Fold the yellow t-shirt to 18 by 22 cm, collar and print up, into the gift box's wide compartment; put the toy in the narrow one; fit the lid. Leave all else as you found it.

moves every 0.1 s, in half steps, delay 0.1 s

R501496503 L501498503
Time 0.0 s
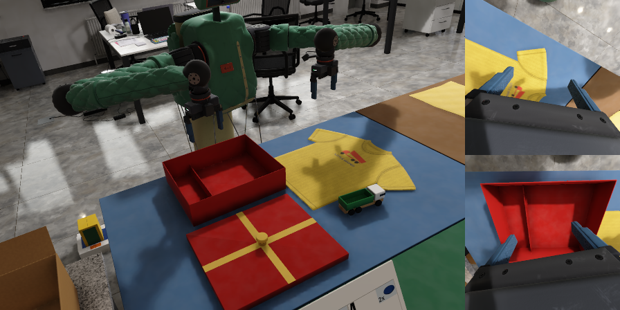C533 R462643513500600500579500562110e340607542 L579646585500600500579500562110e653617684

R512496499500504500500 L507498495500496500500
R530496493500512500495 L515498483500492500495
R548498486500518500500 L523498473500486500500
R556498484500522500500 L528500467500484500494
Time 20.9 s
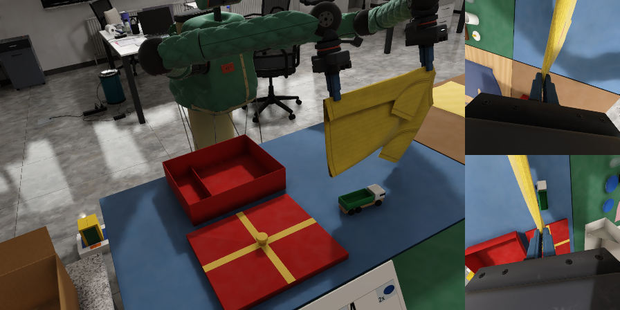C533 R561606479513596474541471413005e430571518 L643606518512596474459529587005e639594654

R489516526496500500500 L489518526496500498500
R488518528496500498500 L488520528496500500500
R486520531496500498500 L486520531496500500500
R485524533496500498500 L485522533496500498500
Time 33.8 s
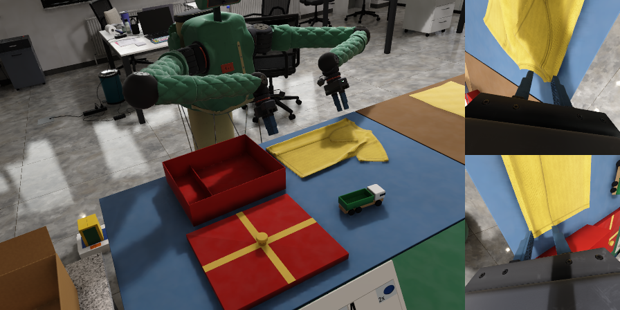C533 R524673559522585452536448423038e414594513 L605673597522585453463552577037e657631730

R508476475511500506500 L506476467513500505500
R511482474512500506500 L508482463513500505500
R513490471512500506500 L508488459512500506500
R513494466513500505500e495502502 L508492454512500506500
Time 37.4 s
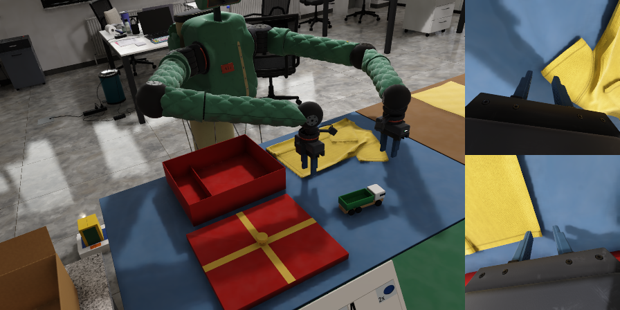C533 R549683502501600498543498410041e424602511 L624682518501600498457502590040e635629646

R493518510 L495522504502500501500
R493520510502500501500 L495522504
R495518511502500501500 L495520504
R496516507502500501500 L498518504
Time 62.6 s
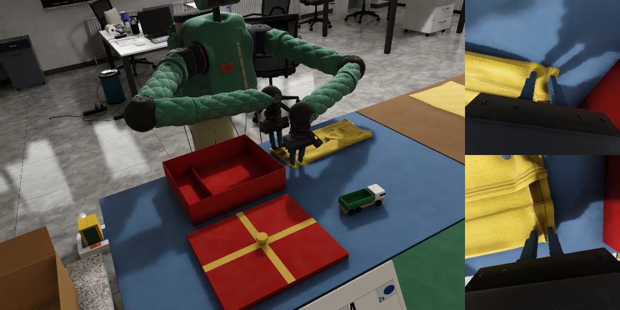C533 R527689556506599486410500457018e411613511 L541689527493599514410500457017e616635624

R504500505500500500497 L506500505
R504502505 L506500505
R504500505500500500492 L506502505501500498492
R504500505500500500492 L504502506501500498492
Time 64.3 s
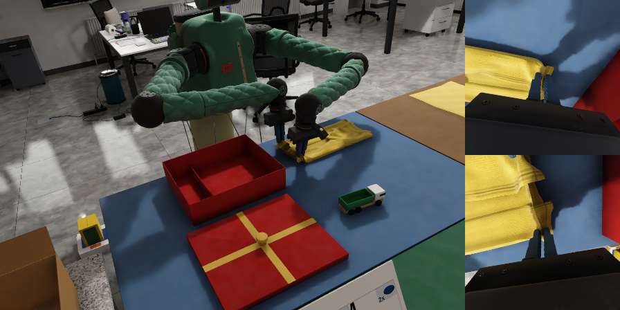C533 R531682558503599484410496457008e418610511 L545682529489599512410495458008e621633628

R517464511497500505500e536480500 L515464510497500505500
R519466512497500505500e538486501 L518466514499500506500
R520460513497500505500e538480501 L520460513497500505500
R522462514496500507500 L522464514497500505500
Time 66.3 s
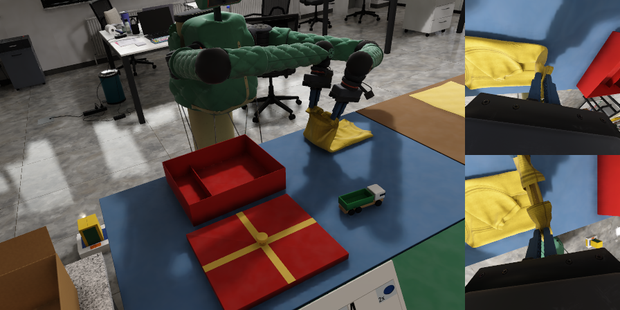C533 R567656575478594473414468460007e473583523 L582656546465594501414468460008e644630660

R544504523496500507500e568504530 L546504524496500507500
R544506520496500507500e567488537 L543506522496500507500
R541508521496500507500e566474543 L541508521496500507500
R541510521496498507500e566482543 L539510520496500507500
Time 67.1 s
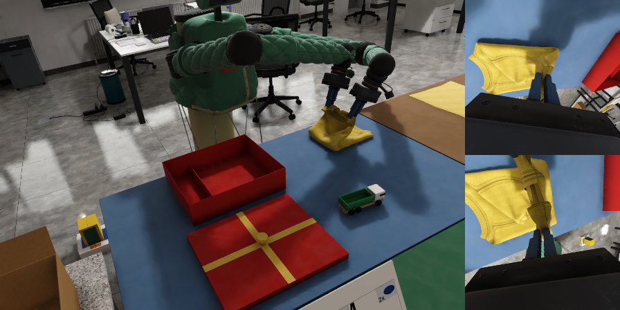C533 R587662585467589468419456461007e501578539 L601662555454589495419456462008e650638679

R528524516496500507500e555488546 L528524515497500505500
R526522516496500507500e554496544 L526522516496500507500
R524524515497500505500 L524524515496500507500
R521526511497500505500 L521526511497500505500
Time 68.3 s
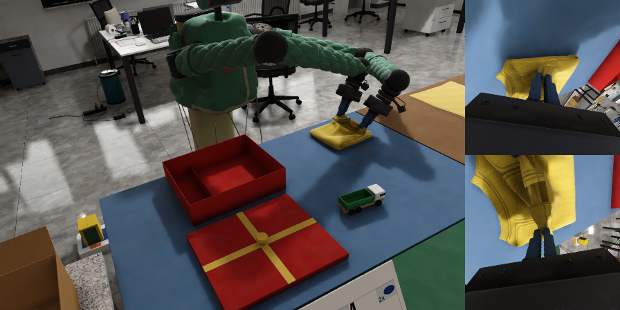C533 R599678591457582463425444464007e520583553 L613678561444582491425445465007e651648691

R503518504496500503500 L504518505
R501510503
R500500500500500500500
hold
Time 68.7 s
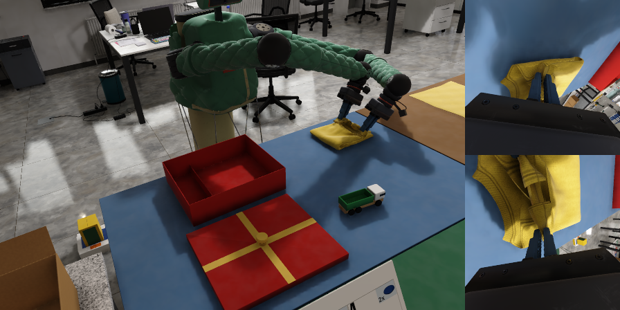C533 R600682591456581461426443465007e523585555 L615682562442581490426443465007e651650693

hold
L497498501
hold
R496498500 L496498500
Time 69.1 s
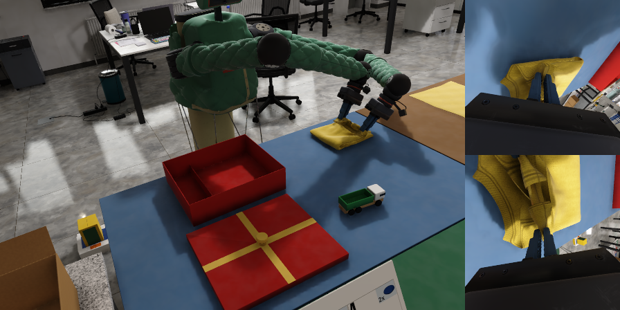C533 R601681591456581462426443465007e523586555 L615682562442581490426443465007e651650693

R494498499 L496498498
hold
hold
hold
hold
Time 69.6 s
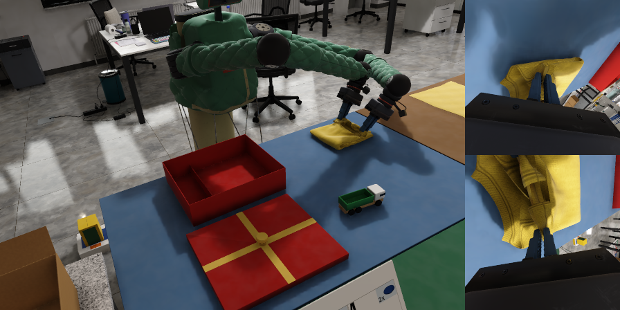C533 R600682591456581462426443465007e523586555 L614682562442581490426443465007e651650693

R498496499500500500505
hold
R499496502500500500508 L497496501500500500508
hold
R501496503500500500508 L499494502500500500511
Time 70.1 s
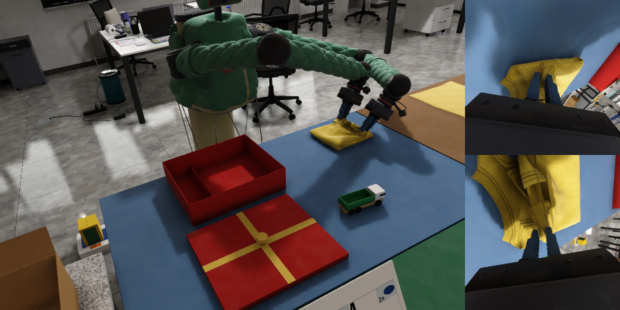C533 R600681591456581462426443465015e523586555 L614682562442581490426443465015e651650693

R501494503 L501494503
R503494504500500500507 L503494504500500500508
R503494504 L503494504
R503494504500500500505 L504492502500500500504
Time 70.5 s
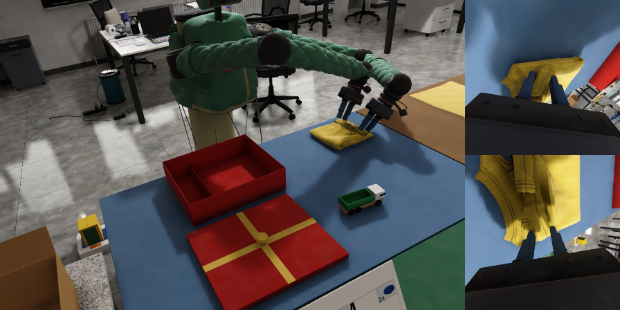C533 R601681592455581462426443465030e524585556 L615681562442581490426443465030e651650693

R504492505501500498500 L505492503
R510488507 L509488505502500496500
R516482508502500496500 L515482510
R520478510501500494504 L519476512502500496505
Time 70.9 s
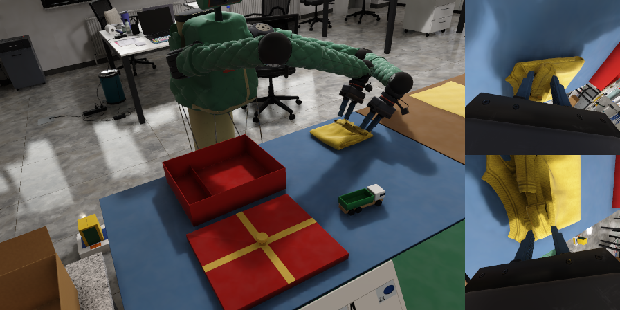C533 R603679593456581462426443464035e524585557 L617680563443582491425444465034e652650694

R521474511501500494500 L522474514503500495500
R517470511503500495500 L518470509504500493500
R510468507504500493500 L511470505504500493500
R504468502505500489504 L503468504505500491504
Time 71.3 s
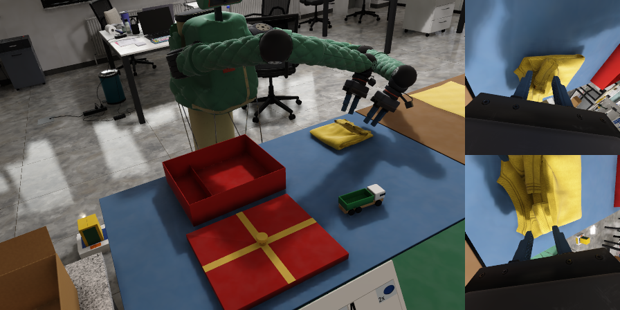C533 R608674595459584464424447464039e525584558 L622675565446584492423447464039e653646695

R501468503506500488500 L501468503505500487500
R501466503507500486500 L499464502506500485500
R499462502506500485500 L499462502507500486500
R498468499504500488500 L497468501505500489500
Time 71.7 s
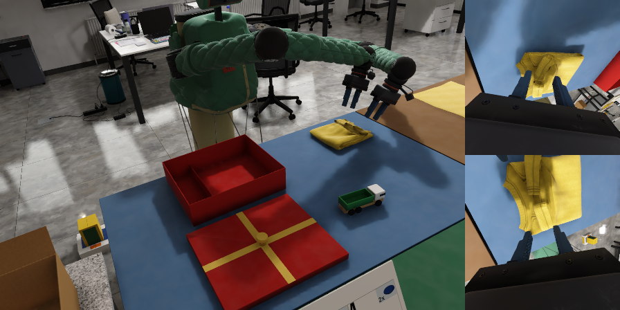C533 R609668595467589467419456461043e521580555 L622669566454588495419455462043e653641693

R499484502503500495500
R497496501503500499503 L499494502501500498500
R497498501
hold
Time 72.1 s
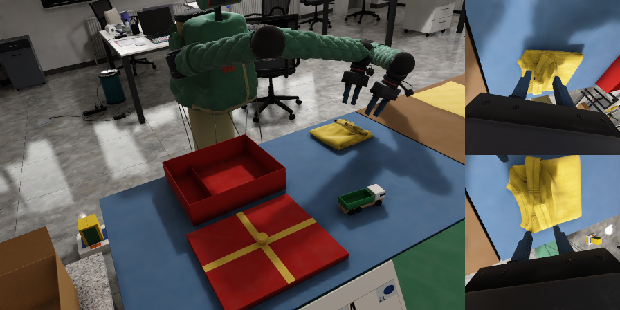C533 R609666595471590469418460460043e519578553 L623666566457590497417459461043e654638692

hold
hold
hold
hold
hold
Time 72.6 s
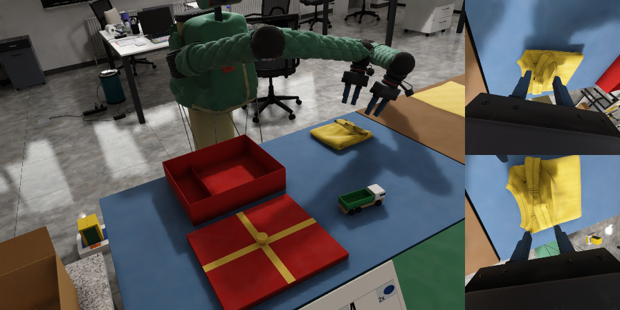C533 R609665595470590469418460460046e518578553 L623666566457590497417459461043e654638692

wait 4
R487498495500502496500 L485496494503500495503
R474498489502502492500 L474496489505500491500
R464496483506500488500 L464494483506500488500
R461496484507500486500 L461496484505500487500
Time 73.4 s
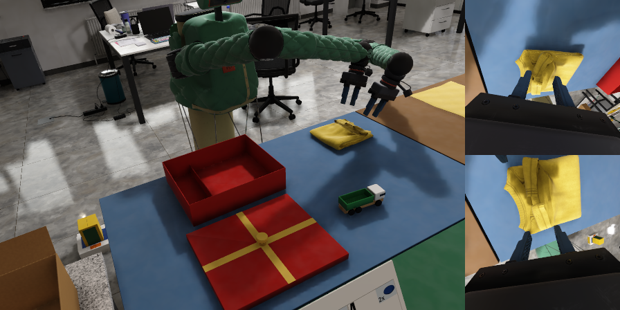C533 R606666593474592470416463461046e513578548 L620666564460592499416463460046e653636688

R459496483507500486500 L457496482506500485500
R459496483507500486503 L457496482508500484500
R457496482508500484500 L456496482508500484500
R455498479509500482500 L454498481509500482503
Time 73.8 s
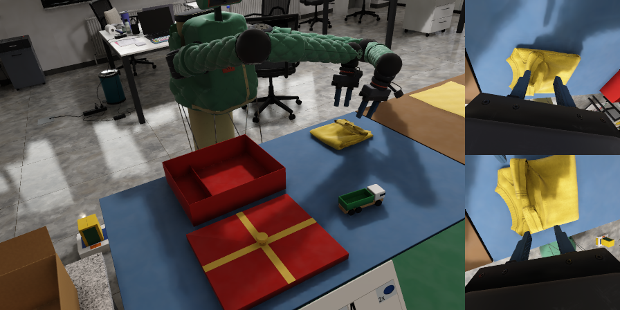C533 R598665590484595475413474459049e501577539 L611665561470595503413474459046e651633680

R453498478510500480500 L452496480507500481500
R452498480510500480500 L453496478508500480500
R452496480510500480500e426516455 L454498481510500480500
R456498482509500482500 L454498481510500480500e476480438
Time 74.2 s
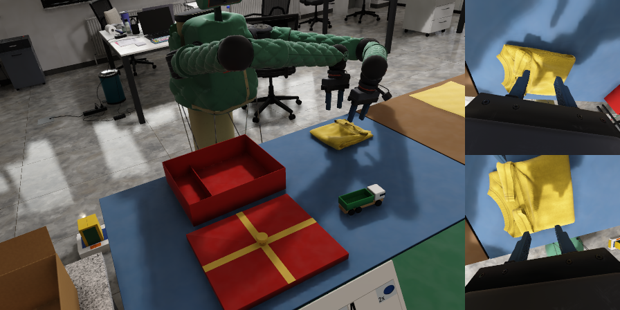C533 R588666586497598482410489457049e485579529 L602666556484598509410489457049e648629669

R457500482508500484503 L457498482506500483500e480464447
R459506483507500486500 L459504483507500486503e479458449
R462512483506500488500 L464510483506500488500e476474450
R464514483505500487500 L462514483506500488500e476484451
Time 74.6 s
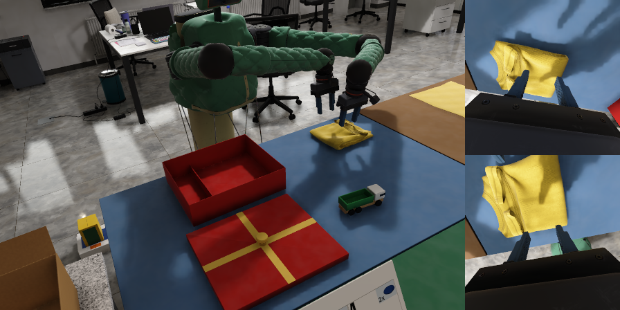C533 R581666582507599487410501457052e474581524 L595667553494599514410501457052e645623662

R466520487505500487500 L464522486506500489500e476482454
R468524488505500489500 L469522486504500488500e478472455
R472520488505500491500 L473516486503500490500e478480459
R476520490505500491503 L475520492505500491503e477494461
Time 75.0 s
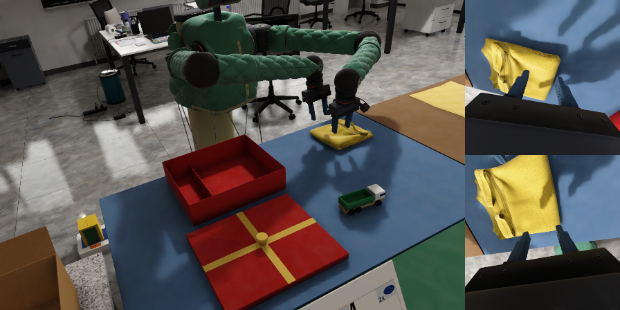C533 R574670579516598490410510457052e462585519 L588671549502598518410510457052e641617654

R480516492505500491500 L480518494505500491500e481508468
R482516495504500493500 L483514494504500493500e482510470
R489510499 L490508497
hold
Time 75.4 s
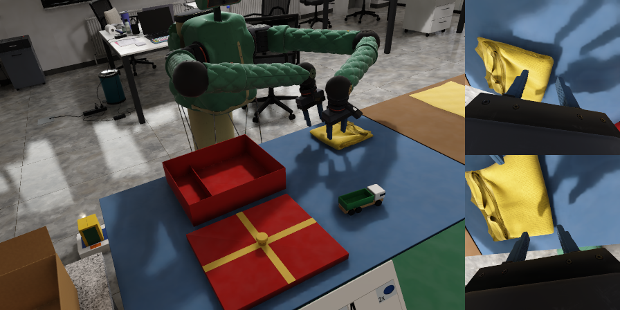C533 R570675577522597493411517458055e454590516 L584675547508597521411517458055e637615648

hold
hold
hold
hold
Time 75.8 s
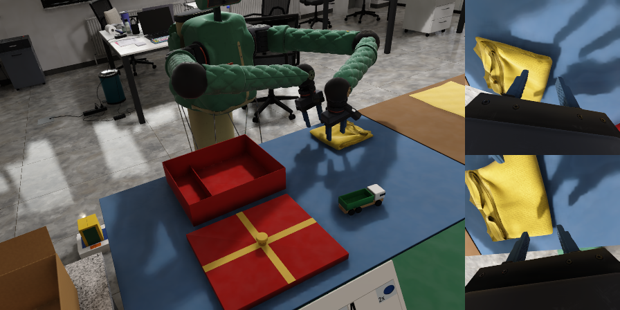C533 R569675576522597493411518458055e454590516 L583676547508597522411517458055e637615647

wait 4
R499506502 L499506502
R496516500500500500497 L497516501498500499497
R494524499 L497524501
R494524499 L495524502500500500500
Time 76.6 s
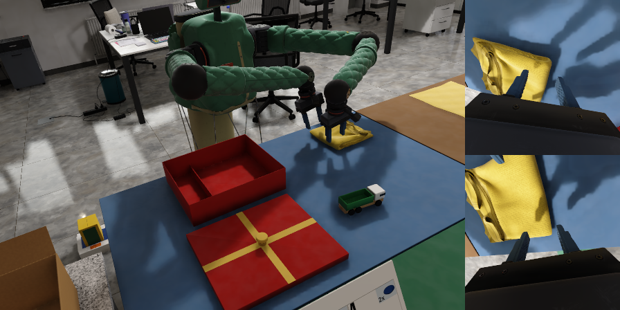C533 R569678576522597493411517458052e454592515 L583678547509597521411517458055e637616647

R495526502 L495526502
R495526502 L496524500
R497524501 L499522502
R499520502e509514500 L499520502
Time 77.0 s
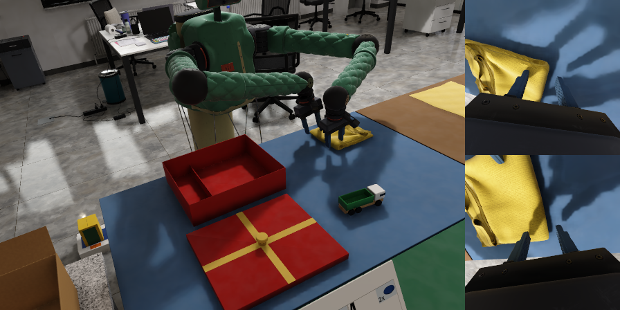C533 R568684576522597494411517458052e453595515 L582684547509597521411517458052e637619647

R499516502500500500497 L499518502500500500497
R499514502500500500497 L499516502
R499510502500500500497 L501510503
R499508502 L499506502
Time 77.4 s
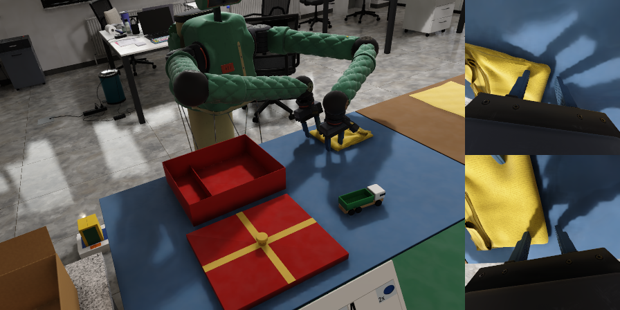C533 R568688576522597494411518458049e454597515 L582688547509597522411517458050e636622646

L499502502
hold
hold
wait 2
R501500503500500500497 L501500503500500500497
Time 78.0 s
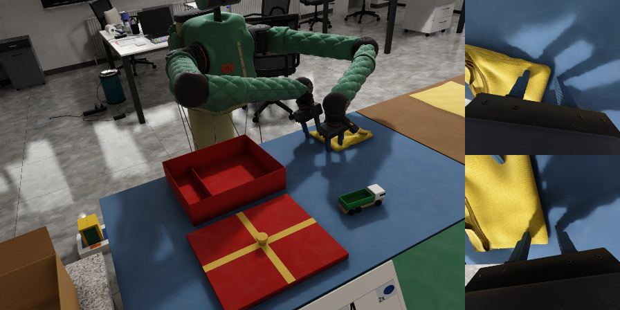C533 R568689576522597494411518458049e454598514 L582689547509597522411517458050e636622646

R503500504500500500493 L503500504500500500493
R504500505 L504500505
R504498505498500499497 L504500505500500500496
R504498505 L504500505
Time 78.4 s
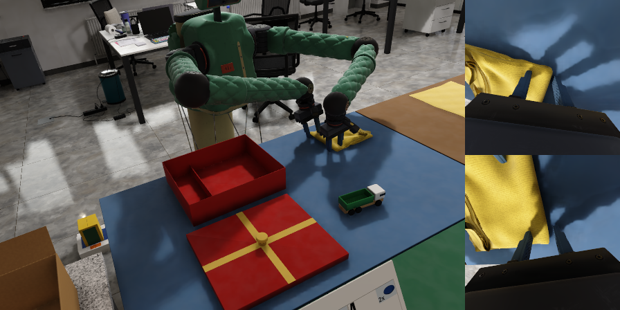C533 R569689576522597494411518458039e455598515 L583689547509597522411517458039e636622647

R504498505500500500496 L504498505498500499496
R504498505 L504498505
R502498505500500500496 L503500504500500500494
R502498505 L503500504
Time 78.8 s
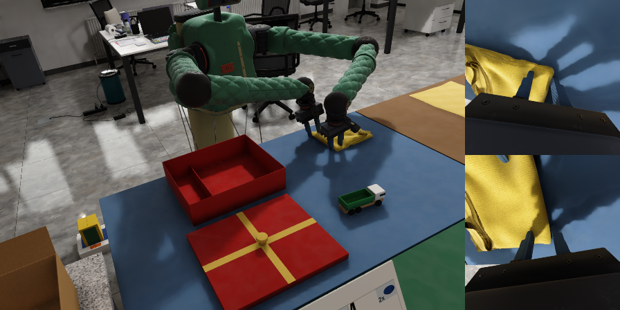C533 R570689576522597494411518458031e456598515 L584689548509597521411518458030e637622648

R503498504500500500494 L503500504500500500496
R504498505 L503500504
R504500505499500502497 L503500504499500502496
R504500505 L503500504
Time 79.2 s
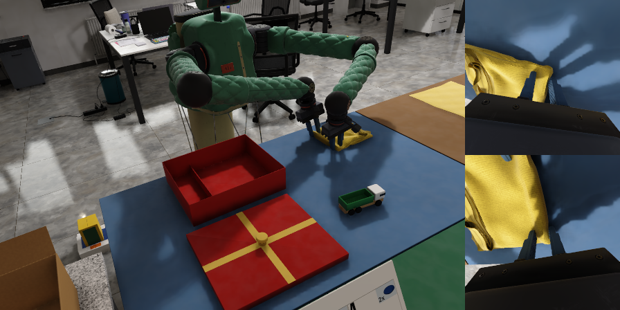C533 R570689577523597494411518458023e457598515 L585689548509597522411518458024e637622648

R504498505500500500495 L504500505500500500495
R503498504
R503500504500500500496 L503502504500500500494
R503500504 L503502504
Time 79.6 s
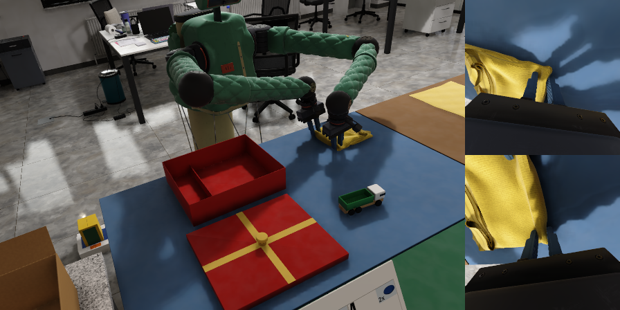C533 R571689577522597494411518458016e458598515 L586689548509597522411518458016e638622649

R504500505500500500492 L504502505499500502492
R503500504500500500492 L504502505500500500492
R501502503 L503502504500500500495
R501502503 L503502504500502500495
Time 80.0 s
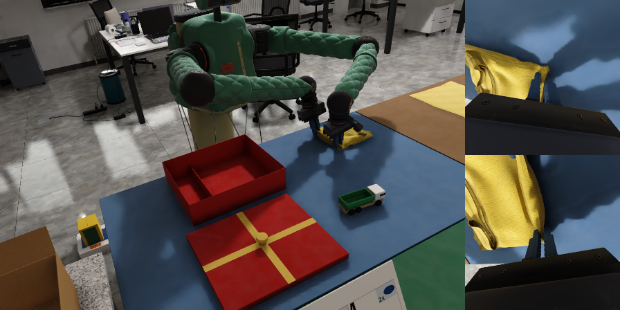C533 R572688578522597494411518458008e459598515 L586688549509597522411518458008e638622649

R503502504
hold
hold
hold
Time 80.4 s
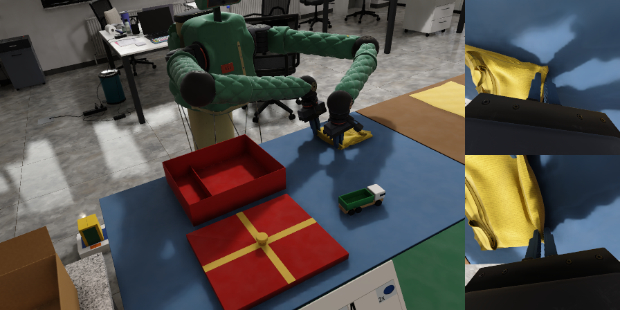C533 R572688578522597494411518458008e459598516 L587688549509597522411517458008e638622649

hold
R501494503499500502500 L503494504497500501500
R503484504 L504484505
R504476505499500502500 L504476505499500502500
R502470505498500504500 L502470505498500504500
R502468505e512482506 L502468505
